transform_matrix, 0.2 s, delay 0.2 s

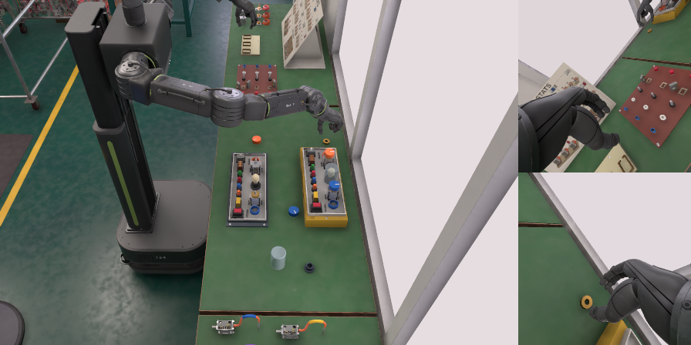R 695 -140 60, -1 0 -100, 94 33 -1, 38, tips 13 14 105, 20 65 105, 6 64 106, -8 33 55, -18 33 50. L 394 360 190, 0 0 -100, -97 26 0, 36, tips 13 -15 105, 20 -64 106, 6 -64 105, -9 -34 55, -18 -33 50. Base. Camera 448 -1297 1090, 0 68 -74, 100 0 1
right matrix: -0.331 0.944 -0.007 0.695 0.944 0.331 0.003 -0.140 0.005 -0.005 -1.000 0.060; gripper: 0.038; thumb: 0.013 0.014 0.105; index: 0.020 0.065 0.105; middle: 0.006 0.064 0.106; ring: -0.008 0.033 0.055; little: -0.018 0.033 0.050
left matrix: -0.259 -0.966 -0.001 0.394 -0.966 0.259 0.000 0.360 0.001 0.001 -1.000 0.190; gripper: 0.036; thumb: 0.013 -0.015 0.105; index: 0.020 -0.064 0.106; middle: 0.006 -0.064 0.105; ring: -0.009 -0.034 0.055; little: -0.018 -0.033 0.050
base: 0.000 0.000 0.000

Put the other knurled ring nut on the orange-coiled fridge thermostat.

right matrix: -0.332 0.943 0.004 0.700 0.943 0.332 0.000 -0.139 -0.001 0.004 -1.000 0.046
left matrix: -0.259 -0.966 -0.001 0.393 -0.966 0.259 -0.001 0.360 0.001 0.000 -1.000 0.190; gripper: 0.037; thumb: 0.012 -0.014 0.105
